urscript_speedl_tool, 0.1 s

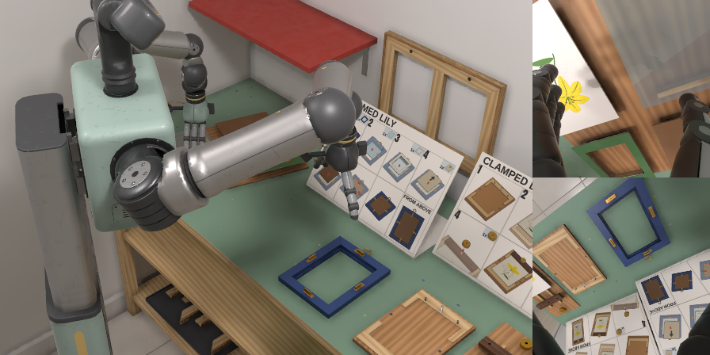R 162 1137 1433, 0 100 0, -25 0 97, 126, tips 0 -103 125, 23 101 129, 0 101 129, -23 101 129. L -214 1373 1986, 1 100 -3, 10 3 99, 126, tips 0 75 145, 23 -73 147, 0 -73 147, -23 -73 147. Base. Camera 1443, 0 61 80, 100 1 0

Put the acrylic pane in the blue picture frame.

speedl(in_tool([0.000, -0.003, 0.001, 0.00, 0.00, 0.00]), a=5) # right
rq_move(0) # right
set_thumb([0.000, 0.000, 0.000]) # right
set_index([0.000, 0.000, 0.000]) # right
set_middle([0.000, 0.000, 0.000]) # right
set_ring([0.000, 0.000, 0.000]) # right
speedl(in_tool([0.208, 0.106, -0.027, -0.01, 0.03, -1.14]), a=5) # left
rq_move(0) # left
set_thumb([0.000, 0.000, 0.000]) # left
set_index([0.000, 0.000, 0.000]) # left
set_middle([0.000, 0.000, 0.000]) # left
set_ring([0.000, 0.000, 0.000]) # left
set_base([0.000, 0.000, 0.00])
